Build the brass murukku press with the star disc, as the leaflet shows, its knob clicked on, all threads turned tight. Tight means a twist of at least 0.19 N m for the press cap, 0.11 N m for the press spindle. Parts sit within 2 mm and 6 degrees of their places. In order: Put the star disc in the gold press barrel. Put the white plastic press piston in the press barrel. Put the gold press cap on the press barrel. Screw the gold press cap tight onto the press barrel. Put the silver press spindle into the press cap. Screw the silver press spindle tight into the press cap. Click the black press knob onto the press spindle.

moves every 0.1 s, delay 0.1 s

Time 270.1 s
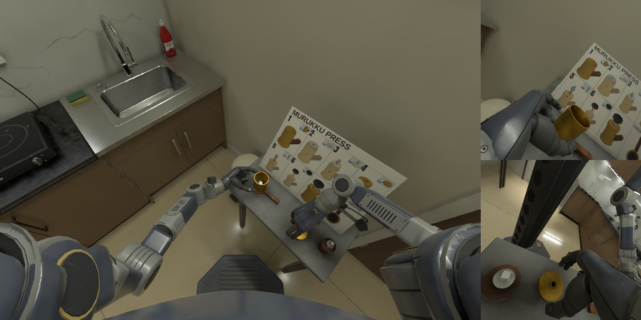C557 R551683291500600500413500450076t515501625i523592625m506592626r490540566l479539560e610604247 L512681337595525483483500401049t515496624i515409626m506457574r490460566l479461559e435634257 E500557

L512503496
L509502497
hold
Lt500495500i500503500
hold
Lt500495500i500503500
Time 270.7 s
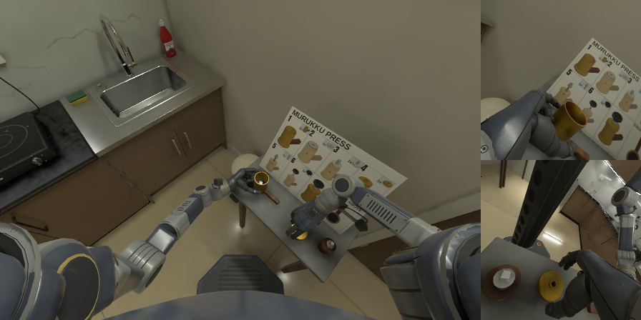C557 R551683291500600500413500450076t515501625i523592625m506592626r490540566l479539560e610604247 L516682337595526484483500401047t515495624i515410626m506457574r490460566l478461559e436634258 E500557

Lt500495500i500503500
Lt500496500i500503500
Lt500496500i500503500
Lt500496500i500503500
Li500504500
Lt500501500
Li500504500
Li500504500
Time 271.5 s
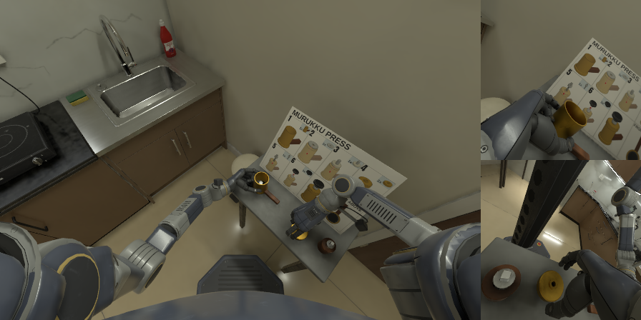C557 R551683291500600500413500450076t515501625i523592625m506592626r490540566l479539560e610604247 L516682337595526484483500401038t515490624i515418625m506457574r490460566l478461559e436634257 E500557

Li500500499
Lt500490499i500508499m500500499r500500498l500500499
Lt501481498i502518498m500500497r500500497l501500497
Lt501475496i502524496
Lm500500497r500500497
Lt501474496i502526495m500500497r500500497l501499498
Lm500500497l501500498
Lm500500497r500500497l500500498
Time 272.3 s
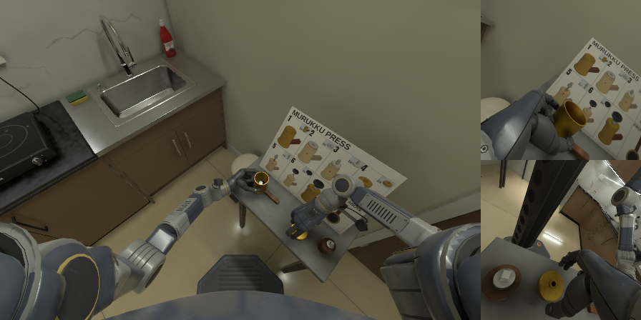C557 R551683291500600500413500450076t515501625i523592625m506592626r490540566l479539560e610604247 L516682337595525484483500401034t515487624i515420625m506456569r490460562l479460556e436634258 E500557

Lt502475495m500500497r500500497l500500498
hold
Lm500500497r500499497l500499498
hold
hold
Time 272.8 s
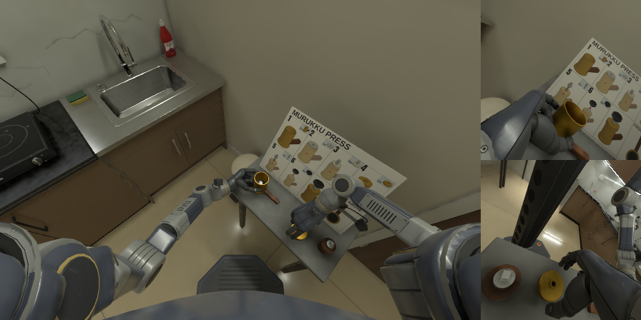C557 R551683291500600500413500450076t515501625i523592625m506592626r490540566l479539560e610604247 L516682337595526483483500401034t515487624i515420625m506456565r491459558l479460553e436634258 E500557

Lm500499498r499499499l500499499
hold
hold
Lr500499499l500499499
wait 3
R499507499
R499514499
R499517499e496505504
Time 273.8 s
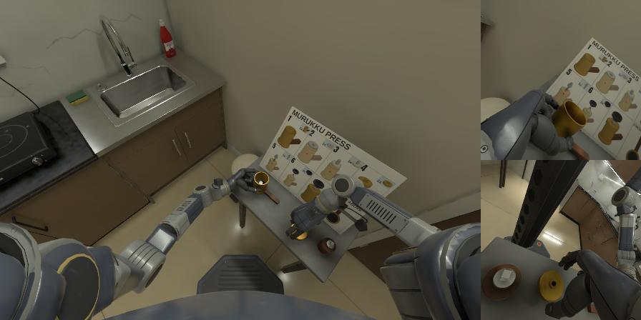C557 R551685291500600500413500450076t515501625i523592625m506592626r490540566l479539560e608606248 L516682337595526484483500401034t515487624i515420625m506455563r490458556l478458551e436634258 E500557

R500515499
R500509498
hold
hold
Rt500504500i500495500m500496500
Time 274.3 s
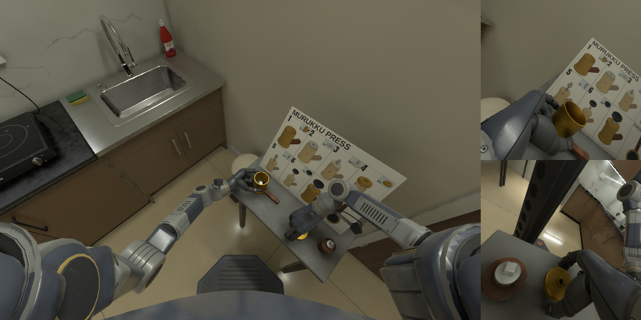C557 R551690291500600500413500450076t515501625i523592625m506592626r490540566l479539560e608607248 L516682337595526484483500401034t515487624i515420625m506455563r490458556l478458551e436634258 E500557

Ri500494500m500495500
Rt500504500i500494500
Rt500504500i500494500m500495500
Rt500504500i500494500m500495500
Rt500504500i500499500m500495500
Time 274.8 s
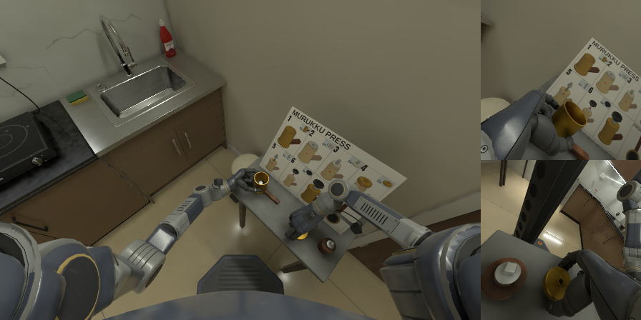C557 R551690291500600500413500450063t515506625i523584625m506585626r490540566l479539560e608607248 L516682337595526484483500401034t515487624i515420625m506455563r490458556l478458551e436634258 E500557

Rt500499500i500501500m500495500
Rt500503500i500498500m500498499
Rt500510500i500494500m500496499r500500498l500500498
Rt501518499i500491500m500493499r500500497l501500497
Rt501519499i499491500m500492499
Rt501519498i499490499m500491498r500500497l501501497
Rr500500497
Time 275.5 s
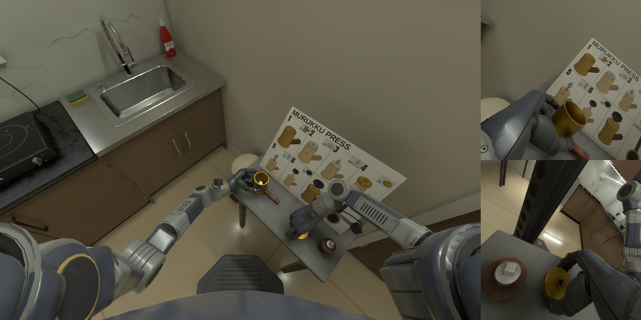C557 R551690291500600500413500450060t515508624i524583625m506583625r491540562l479540556e608607248 L516682337595526484483500401034t515487624i515420625m506455563r490458556l478458551e436634258 E500557

Rl500500498
Rr500500497l500500498
R499497500
R499489500r500501497l500501498
R499478499
R500467499
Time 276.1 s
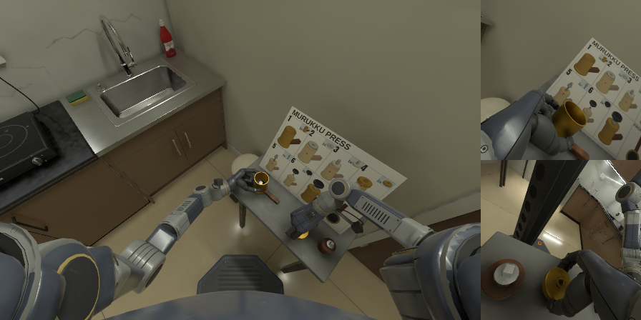C557 R551686291500600500413500450060t515508624i524582625m506583625r491541558l479540553e609605248 L516682337595525484483500401034t515487624i515420625m506455563r490458556l478458551e436634258 E500557

R499459500r499501499l500501498
R496458503500496500500
R491461509500492500500e507486523
R483473522500483500500r500501499e498490550
R474485534500474500500
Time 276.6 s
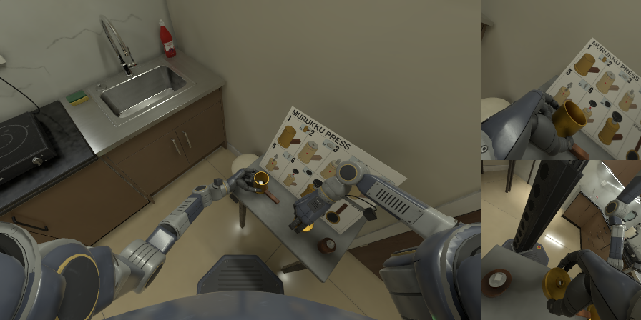C557 R548666296500600500421500439060t515508624i524582625m506583625r490542557l478541551e612598258 L516682337595526484483500401034t515487624i515420625m506455563r490458556l478458551e435634258 E500557

R469493540500469500500
R468497540500467500500
R467499539500467500500
R467499539501467500500e445487564
R468499540501467500500e440484556
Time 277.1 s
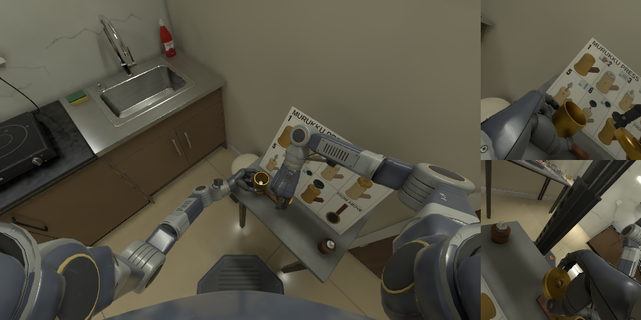C557 R531665318500600499470499405060t515508624i524582625m506583625r490542556l478541551e590595296 L516683336595526484483500401034t515487624i515420625m506455563r490458556l478458551e436634257 E500557

R468499539501468500500e435484546
R470499535501471500500e435487535
R475500530501474500500e440489524
R484504520501483500500
R492508509501492500500
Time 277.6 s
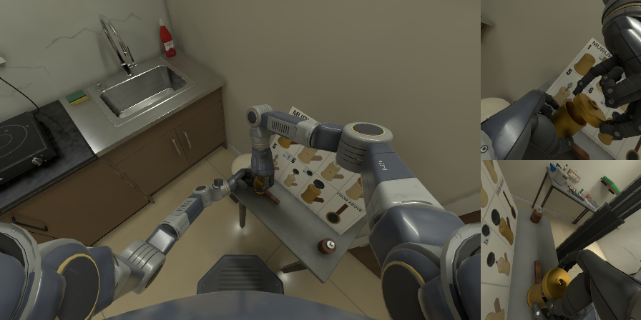C557 R518666335500600499519499402060t515508624i524582625m506583625r490542556l478541551e560588312 L516682336595525484483500401034t515487624i515420625m506455563r490458556l478458551e436634257 E500557

R498507502501497500500
hold
hold
hold
hold
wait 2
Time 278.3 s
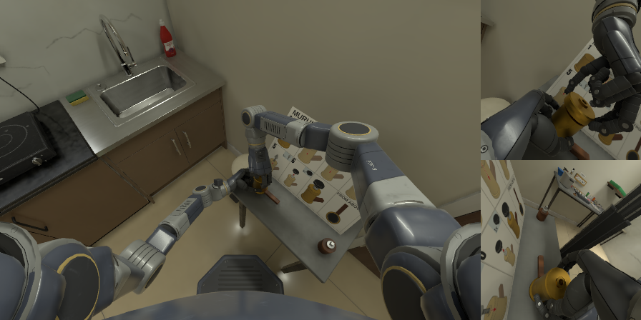C557 R517668336500600500522500402060t515508624i524582625m506583625r490542556l478541551e557589313 L516682336595525484483500401034t515487624i515420625m506455563r490458556l478458551e436634257 E500557

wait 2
R501502498
R502504497
R502506497
R500506498500501500500
R499503499500508500500
R500500499500517500500
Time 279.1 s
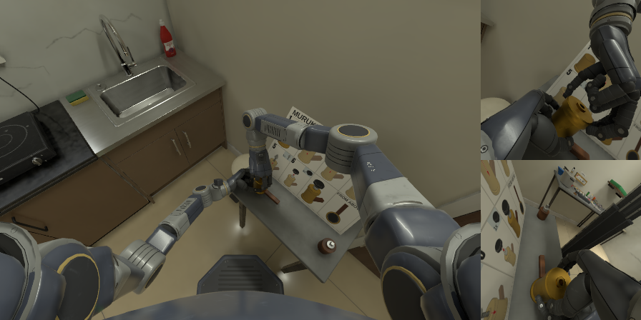C557 R517671336500600500520500402060t515508624i524582625m506583625r490542556l478541551e557591312 L516682336595525484483500401034t515487624i515420625m506455563r490458556l478458551e436634257 E500557

R500500499500526500500
R500500499500534500500e523506493
R500500499500542500500
R500500499500547500500
R500500499501550500500e543515474
